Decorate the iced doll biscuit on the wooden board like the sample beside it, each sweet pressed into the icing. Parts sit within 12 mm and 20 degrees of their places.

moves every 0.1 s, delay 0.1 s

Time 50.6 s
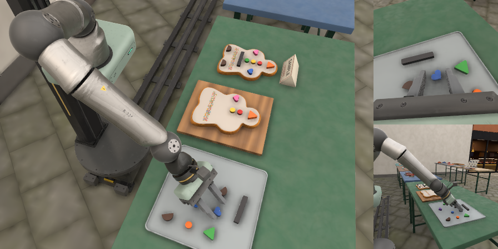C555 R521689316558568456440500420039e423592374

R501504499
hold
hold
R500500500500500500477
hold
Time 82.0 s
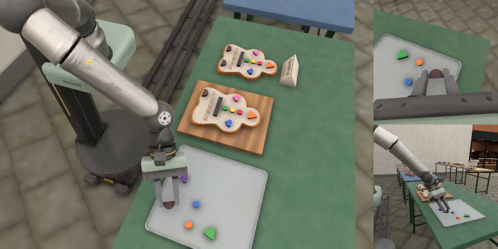C555 R488680319511573432401500484030e416579382

R509487535501483500500e488481517
R510492536501482500500e489485514
R510496537500482500500
R510499537500482500500
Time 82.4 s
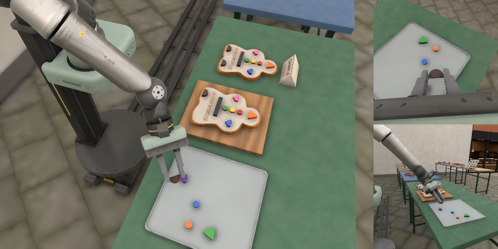C555 R492673334527573437408500461030e412570389

R510500537500482500500
R510501536500483500500
R510501537501483500500e489499502
R510501537501482500500e488500501
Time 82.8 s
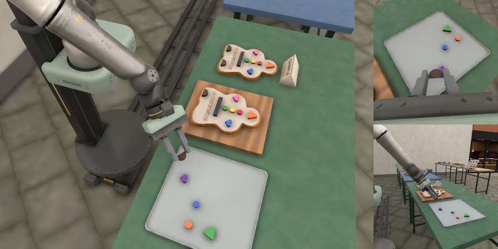C555 R497673351543573446422499438030e409567393

R509501537500482499500e490500501
R510500537500482499500e492500500
R509500537500482500500e494501499
R510501539501482500500
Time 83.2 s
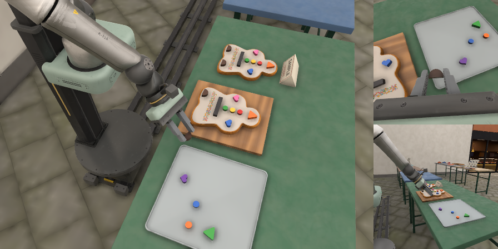C555 R501673368556572460442500419030e404567393

R510502540501483500500
R511504542500487500500
R512508544500492500500
R510516535
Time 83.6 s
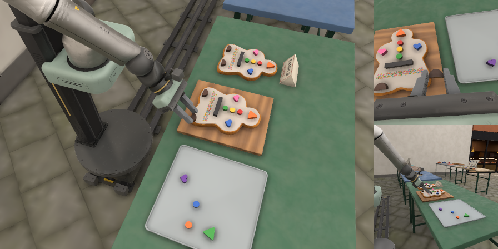C555 R505674386564573475463500407030e405568392

R507522523500499500500
R504520511
R502514503
R501508500
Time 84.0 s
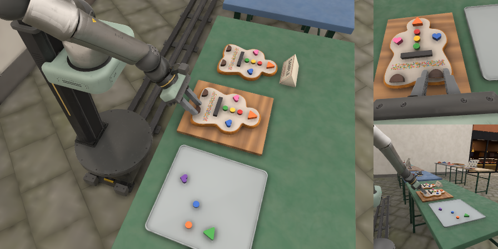C555 R509682397565573477466500406030e412576384

R501503499
hold
hold
R500500500500500500512
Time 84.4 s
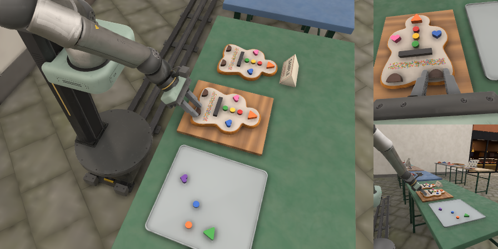C555 R509684397565573477466500406030e413578382

hold
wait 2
R500499500
R500491500500502500500
R501484503501504501500
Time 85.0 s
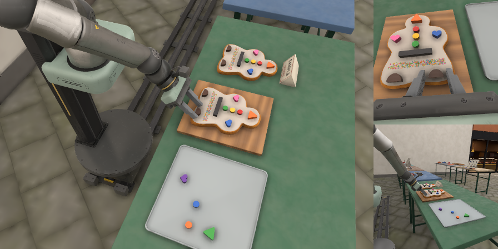C555 R509684397565573477466500406042e413578382

R507486516501508502500
R513493529501512502460
R516499536501513503460
R514503536501513503460e550503510
